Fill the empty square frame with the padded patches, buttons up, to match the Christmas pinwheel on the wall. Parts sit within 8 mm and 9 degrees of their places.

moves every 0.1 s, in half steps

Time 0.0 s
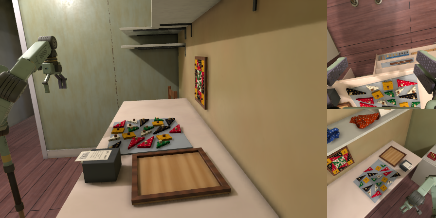C515 R352543540500600500516500599120e348526461

hold
B502499501
B509496503
B519492506
B528488509
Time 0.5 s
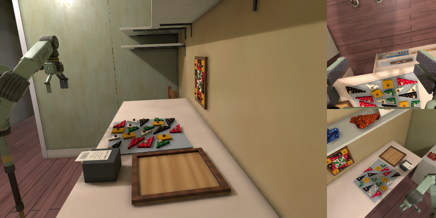C515 R356543538500600500515500599120e351526460

B537485512
B544482514
B551479516
B556476518
B561474519
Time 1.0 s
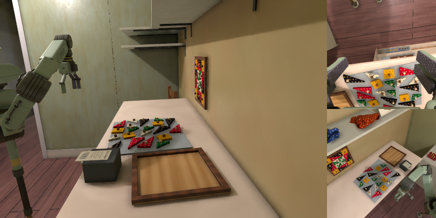C515 R379543531500600500509500600120e376526453

B563474520
B564474521
B563474521
B563474521
B560475519
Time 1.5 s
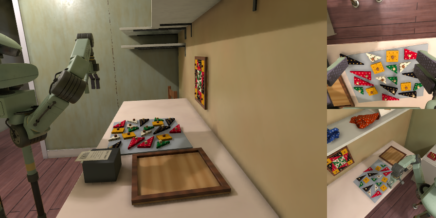C515 R409543523500600500501500600120e412526445

B557477518
B550479516
B543482514
B536485512
B528488509
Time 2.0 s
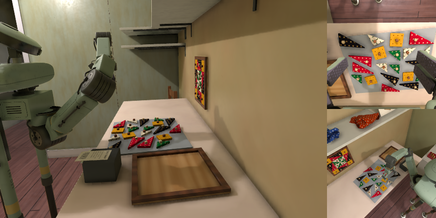C515 R430543520500600500496500600120e440526442

B519492506
B509496503
hold
hold
hold
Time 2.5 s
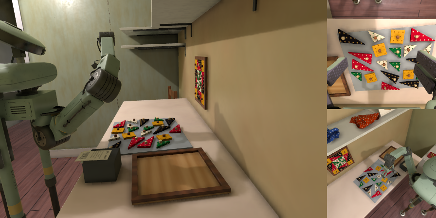C515 R433543519500600500495500600120e445526441

hold
hold
R499504502500500500460
R499522517500500500460
R497544532500502500460
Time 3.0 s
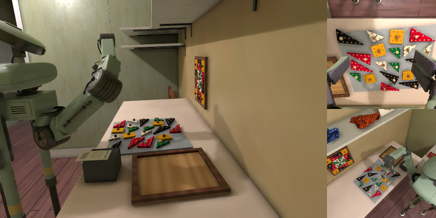C515 R433546521500600500496500600110e445527442

R495564545500502500460
R494578550500502500460
R496586549500500500460
R497590545500500500460e538544535
R497594539502502499460e542554533
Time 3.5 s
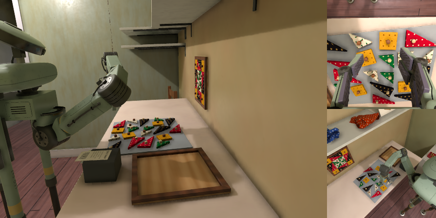C515 R432568534500600499497501600065e452532450

R497594530502502499462e532546522
R498588521e520532511
R498578515
R499564509502502501500
R499546502
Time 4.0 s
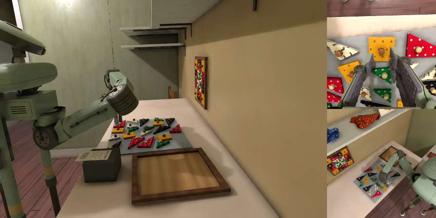C515 R431589538500600500498500600032e458542453

R500524500
R500506500500500500500
hold
hold
R499514498
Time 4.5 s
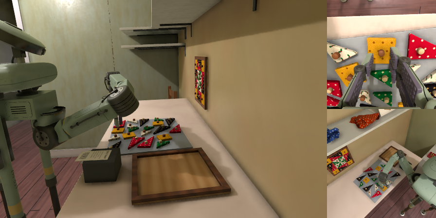C515 R431591538500600500499500600031e458543453

R499528498500500500486
R499530498
R498520501
R498510501
hold
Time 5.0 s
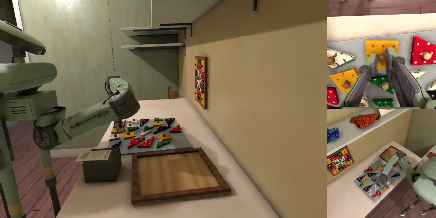C515 R431597538500600500498500600018e459545453

hold
R502500499500502500491
hold
R500500500500500500500
hold
hold
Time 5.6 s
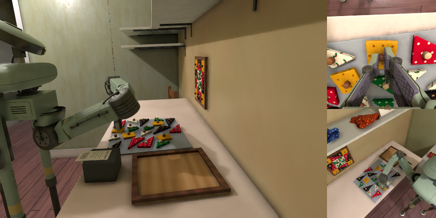C515 R431597538500600500499500600009e459545453

hold
R502474499
R503450497500502500500
R508448485500508500500
R515460468500516500500
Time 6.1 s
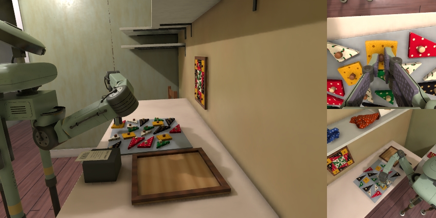C515 R432589537500600500501500600009e458542451

R523472445500522500500
R529482424498526501500
R535490410498528501500
R541496400500528500500
R541500395500528500500
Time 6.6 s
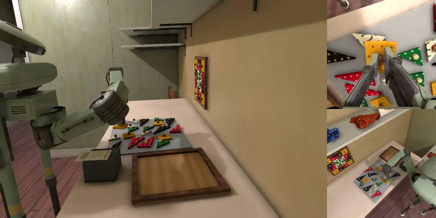C515 R439584519500600500522500597009e450545429

R541502395498528501500
R542500397498528501500e439520408
R542500399498528499500e417492412
R542500397498528499500e413490420
R540500398498528501500e411492429
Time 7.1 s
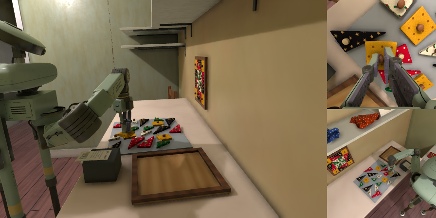C515 R450584492500600500547500588009e432548404

R542500397500528500500e412494439
R543500395499528498500e422504449
R540498398498528499500e433508460
R541500395498530501500e426486470
R542500397498528501500e432484477
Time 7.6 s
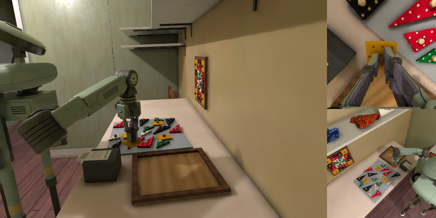C515 R462584461500600501570500571009e411548391

R542498397498528499500e448498480
R539500400499528498500e461510483
R537500397500528500500
R534500398498528501500
R534502398498528499500
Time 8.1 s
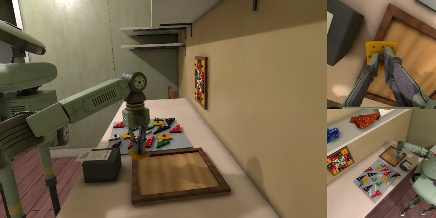C515 R472584434499600501586500551009e400550386

R534502398498528499500e480498496
R534502400498528499500e478476503
R532504407499528498500e483474505
R527508417499528498500
R523516432498528499500
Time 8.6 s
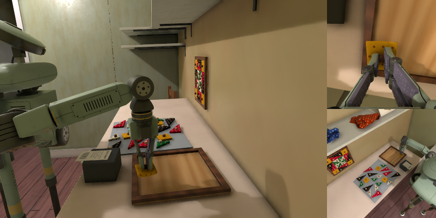C515 R480585410500600501596500529009e396547386

R515518454498526501500
R508512479498516501500
hold
R501500502
hold
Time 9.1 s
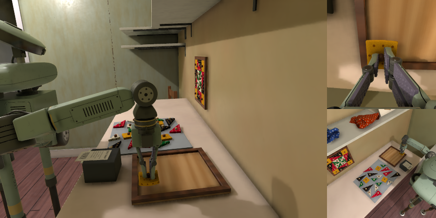C515 R483588402500600500599500514009e396548386

R500500500
hold
R500508500
R501522502
R501532502
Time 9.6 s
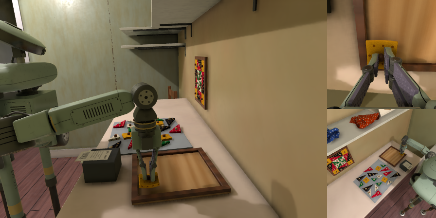C515 R483591402500600500599500515009e396549386

R502532501
R500524500
R500518500
R498514499
R496508495
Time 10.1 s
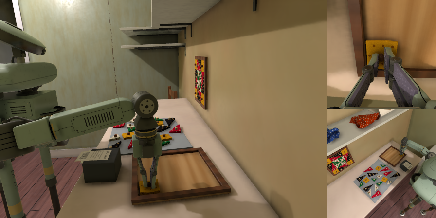C515 R483597402500600500599500515009e396552385

R496502493
hold
hold
hold
R500500500502500499513
hold
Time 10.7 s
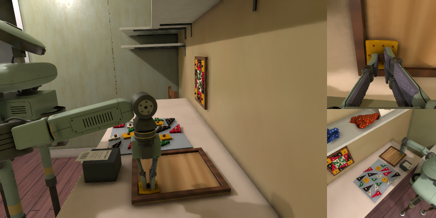C515 R482597401500600500599500515012e395552384

hold
hold
hold
hold
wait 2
R500482500
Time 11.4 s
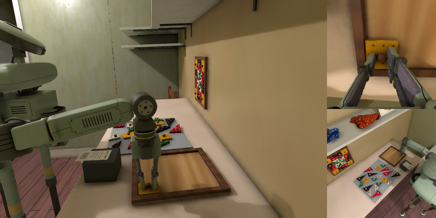C515 R482596401500600501599500515022e395552384

R499464502
R495460516500498500500
R490468535498498501509
R484478557500496500500
R480486577500496500500
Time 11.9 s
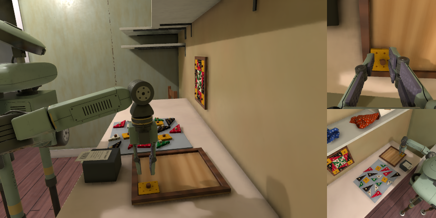C515 R480588410500600500599500517031e395548386

R475494591500496500500
R473498602500496500500
R469500605500496500500
R470500607502496501500e517478514
R472500607502496501500
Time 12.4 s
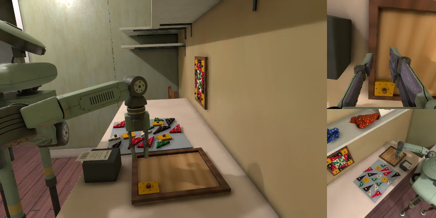C515 R472587437500600500598500520031e397543388

R470500607502496501500
R470500607502496499500e542496514
R471500605502496499500e555506517
R472500607502496501500e563504523
R471500605501496502500e573508526
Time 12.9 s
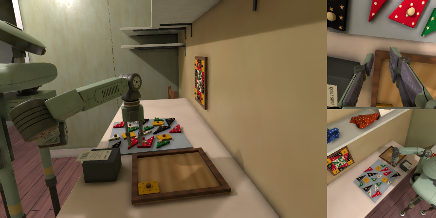C515 R465588462500600500597500524031e408541393

R472498607500496500500e574500536
R471500605502496499500e575502542
R471500603502496499500e578504549
R469500605502496501500e579498560
R471502605501496502500e582502569
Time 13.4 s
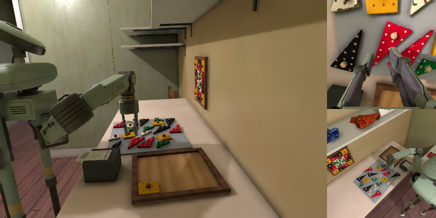C515 R456587493500600500596500528031e429541406

R471502605500496500500e578496577
R475506597502496499500e571506577
R477508589502496499500e564512574
R481516568502496501500e547512559
R485518548502496499500e527504542
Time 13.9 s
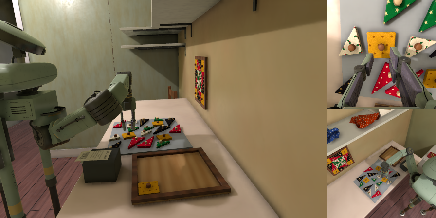C515 R450590515500600499595500531031e447542426

R493510525e512500519
hold
hold
hold
R500516500501498502500
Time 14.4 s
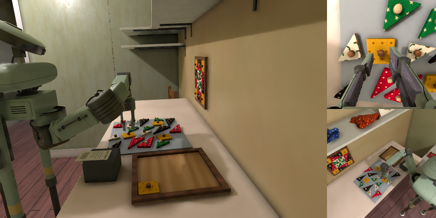C515 R449591518501600500595499532031e449542428

R498530499501498502486
R498530501
R500520500
R500510500
hold
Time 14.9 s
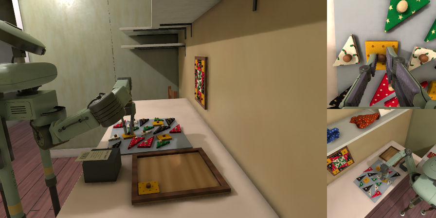C515 R449597518500600500595500533017e450544428

hold
R500500500500500500491
hold
hold
hold
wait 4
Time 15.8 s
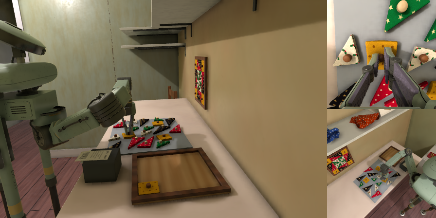C515 R449597518500600500595500533009e450544428

R500474500
R501450498
R505448484499502498500
R513458467500504500500
R523470445498506501500
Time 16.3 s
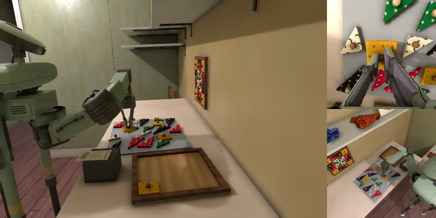C515 R450587514500600501595499531009e446541425

R530482426498506501500
R536492412500508500500
R539498402500508500500
R541500400500506500500
R540502398498506501500e439514437
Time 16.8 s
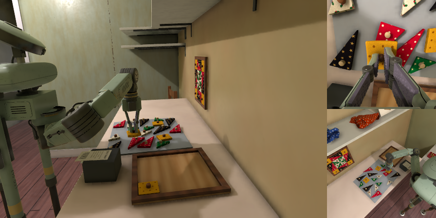C515 R461584488500600501597500525009e436549407

R540502398498508501500e428496442
R540500398498508499500e433496451
R541500400498506499500e433490460
R542502399500506500500e440494466
R537506407500508500500
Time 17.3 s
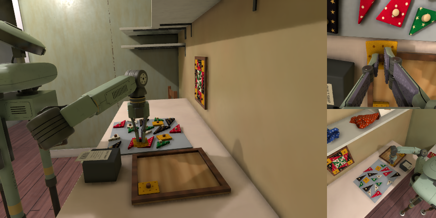C515 R472585461500600501598500518009e418548394

R533510417498508499500
R525516438498506499500
R520518454498506501500e478500490
R509512476500504500500e484490496
hold
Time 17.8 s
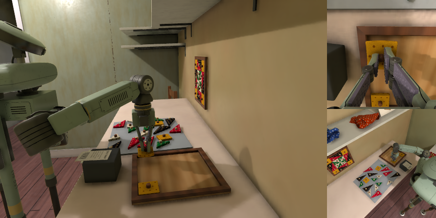C515 R477588448500600501599500513009e412550390

R501500502
hold
R500502500
R500514500
R501528502
R501530502
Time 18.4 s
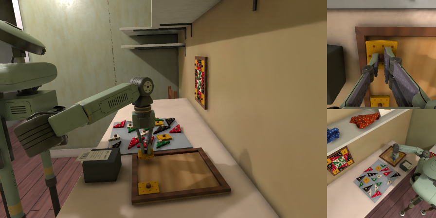C515 R477590449500600500599500513009e412551390

R499526502
R498520501
R500516500
R496510501
R493506504
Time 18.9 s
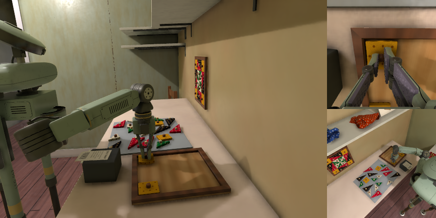C515 R477596449500600500599500513009e411554389

R495502504
hold
hold
R500500500500500500513
hold
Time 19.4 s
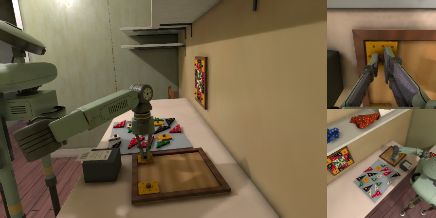C515 R476597449500600500599500513011e411554389

hold
hold
hold
hold
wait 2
R500480500
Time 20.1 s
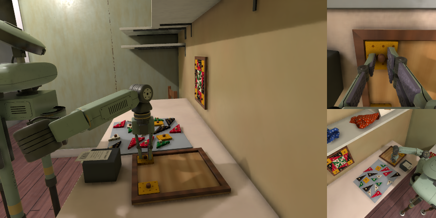C515 R476596449500600500599500513022e411554389

R501462504
R501460518
R503468537498500501509
R506480561
R508488581
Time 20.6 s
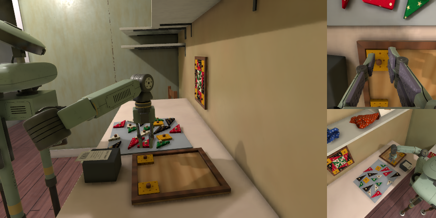C515 R477588459500600500599500513029e416548393

R509494600
R512498607
R511500612502502499500
R512500614
R509500612
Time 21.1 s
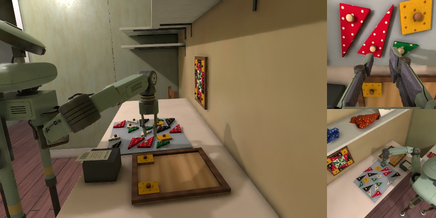C515 R480587488500600500599500512031e434542409

R512500614e572504578
R511500612e571514581
R511500612e562506588
R510500610
R509500612
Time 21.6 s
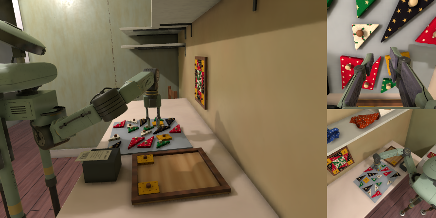C515 R482587518499600499599501512031e451541433

R511500612
R512500614
R510502610
R510502610
R513506603
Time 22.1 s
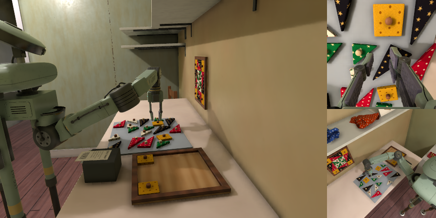C515 R485588548499600499599501512031e459541461

R511510591
R508514573
R506516553
R506512527
hold
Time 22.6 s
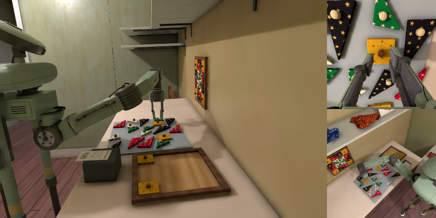C515 R486591563500600500599500512031e460544478

hold
R499500498
R499504498
R499516498
R498528499500498500486
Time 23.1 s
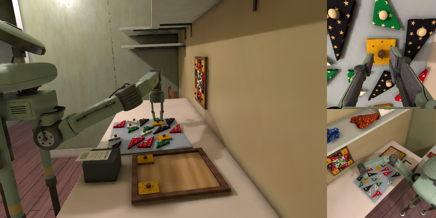C515 R486593563500600500599500512031e460544477

R498530501
R500522500
hold
R500504500
hold
R500500500500500500491
